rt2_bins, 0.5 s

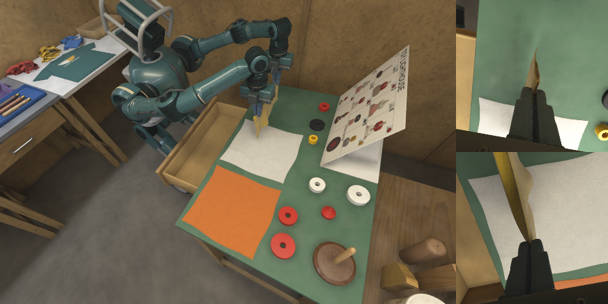R 569 -78 957, 0 0 -100, 100 -1 0, 2. L 567 125 955, -1 0 -100, 100 -1 -1, 3. Base. Camera 803 -619 1506, -37 49 -79, 88 46 -13

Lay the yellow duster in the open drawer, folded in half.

0 128 128 128 128 128 128 248 128 128 128 128 128 128 247 127 66 128
